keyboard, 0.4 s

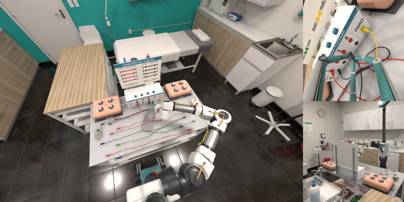R 15 882 537, -29 65 70, 24 76 -60, 14, tips 0 -22 199, 8 6 201, -7 2 200. Base. Camera 968, 0 84 55, 100 0 0

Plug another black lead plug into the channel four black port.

> d19 f33 w21 e2 x14
